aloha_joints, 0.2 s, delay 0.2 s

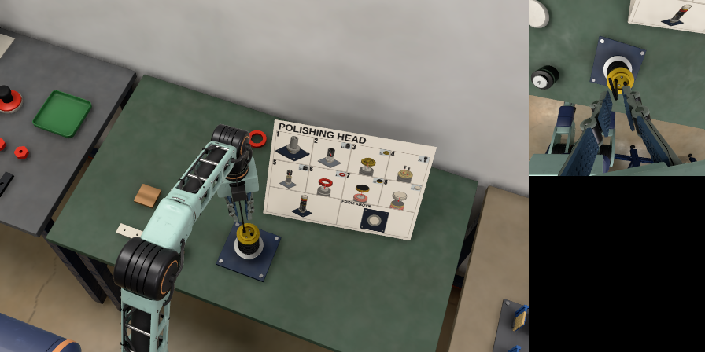R joints 5 18 -6 93 -4 75 149, 475 -103 224, -11 -8 -99, 37 -93 4, 20. Torso joints 304. Base. Camera -153 -289 1614, 47 10 -88, 20 -98 0
[0.080, 0.311, -0.111, 1.619, -0.068, 1.305, 2.596, 0.14, 0.304, 0.000, 0.000, 0.000]

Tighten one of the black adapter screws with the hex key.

[0.080, 0.310, -0.111, 1.620, -0.068, 1.305, 2.596, 0.00, 0.304, 0.000, 0.000, 0.000]
